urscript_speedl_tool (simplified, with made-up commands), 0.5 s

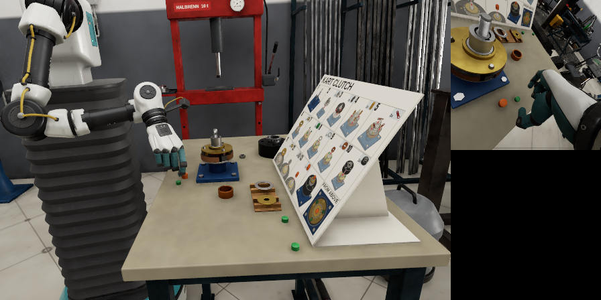R -151 300 701, 1 100 0, 54 0 -84, 33, tips 16 14 109, 15 80 110, 6 44 74, -10 40 66, -22 39 60. Base. Camera 1185, -2 32 95, 100 5 0

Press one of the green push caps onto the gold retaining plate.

speedl(in_tool([0.002, 0.001, 0.024, 0.00, 0.00, 0.00]), a=5)
rq_move(194)
set_thumb([0.003, 0.018, -0.004])
set_index([0.003, -0.018, -0.005])
set_middle([0.000, 0.000, 0.000])
set_ring([0.000, 0.000, 0.000])
set_little([0.000, 0.000, 0.000])
set_base([0.000, 0.000, 0.000])
